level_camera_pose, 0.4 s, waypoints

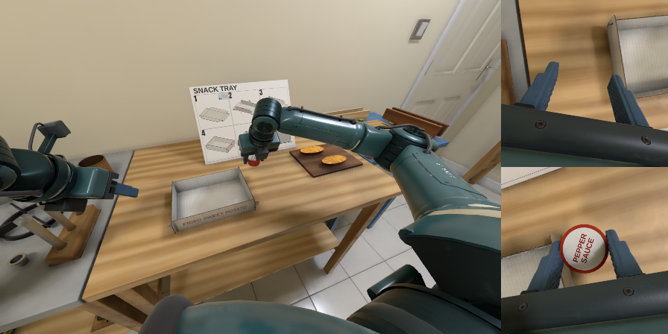R 11 327 461, -13 88 45, 96 0 27, 50. L -297 274 257, 0 82 57, 100 0 -1, 60. Base. Camera 419, 0 62 79, 100 0 0
R503582365487588545596500527050 L426569314500582557600500499060 B500500500

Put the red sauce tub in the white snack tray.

R468583347473588539583501556045
